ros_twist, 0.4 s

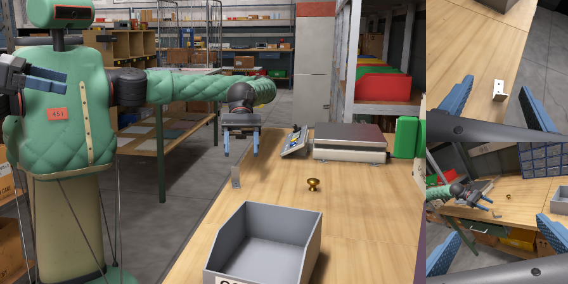R 709 -123 301, 18 94 -28, 97 -21 -8, 110. L 714 326 84, 67 -44 -60, -55 -83 0, 67. Camera 1616 -287 401, -84 49 -26, 50 86 -1

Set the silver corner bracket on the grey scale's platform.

right_twist: {linear: {x: 0.001, y: 0.001, z: -0.001}, angular: {x: 0.00, y: 0.00, z: 0.00}}
right_gripper: {position: 0.110}
left_twist: {linear: {x: -0.025, y: -0.033, z: -0.033}, angular: {x: 0.00, y: 0.00, z: 0.14}}
left_gripper: {position: 0.067}
